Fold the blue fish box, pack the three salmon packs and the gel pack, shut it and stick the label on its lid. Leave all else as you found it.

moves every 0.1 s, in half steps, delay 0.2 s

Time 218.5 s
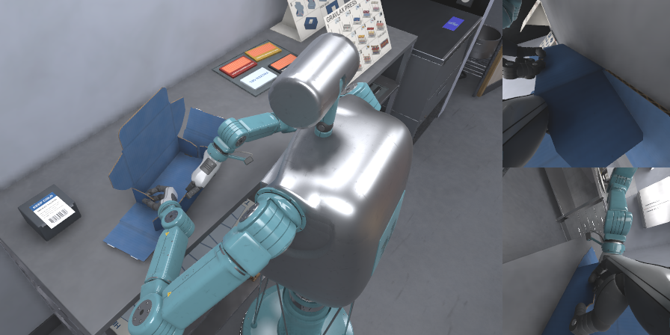C547 R461745456461590521450499413028t516517607i516577607m506543574e537724517 L426750448415543532464498407000t511461624i521449626m504449624e455716340

R482502473497496490500 L492510498472496452500
R478502462495496487500 L492510498468498445500
R478504455495494484500 L492510498467498440500t508469486i498521490
R481502448495490480500 L490510499466500439500
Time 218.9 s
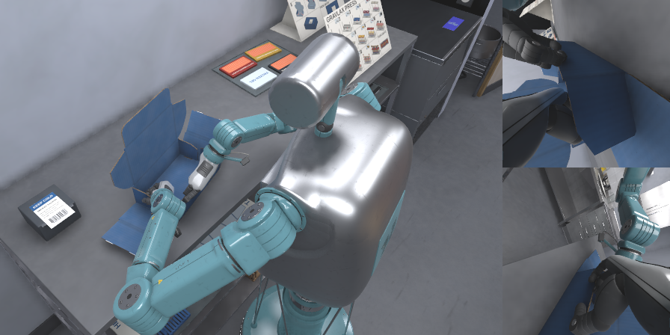C547 R459746452464591518454499411029t516517607i516578608m506543574e534723515 L425750449430568521466494406000t510461624i521449626m504449623e448708345

R484502445494486478500t499500500i499499500 L491512501467500440500
R486500453495484480500i500498500 L493512500473500451500e480476549
R491500466495486484500i500498499 L496512500479500461500e488488542
R496498481497490490500 L499514498487500478500e495498526
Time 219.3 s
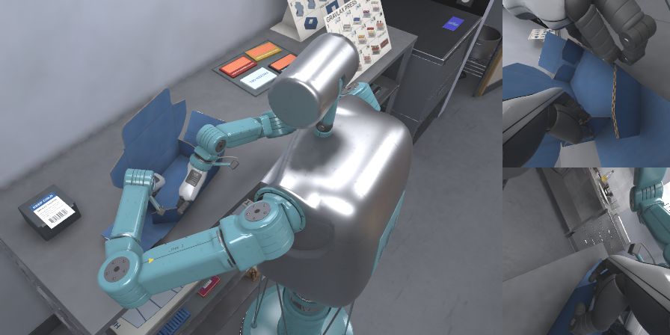C547 R456747441476596512461502408030t517516607i516579608m506543574e524721507 L425750449463593503463489408000t511461624i521449626m504449623e440697354

Rt498501499 L501514497494500490500e498502513
R497500499 Le500504504
hold
Rt499500500
